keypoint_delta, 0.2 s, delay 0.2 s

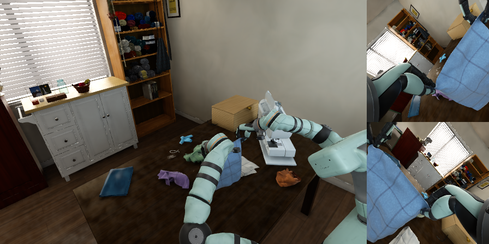R 230 554 817, -18 97 19, -68 -26 68, 0, tips 13 33 104, 18 44 104, 3 42 103. L 57 553 706, -9 97 24, 34 26 -91, 0, tips 10 -32 106, 19 -40 105, 4 -41 105. Base. Camera 845, -4 47 88, 100 8 0

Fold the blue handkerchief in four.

R497501502t501503499i500498499m500500500 L497501502t503484495i498507497m500503498 B500500500
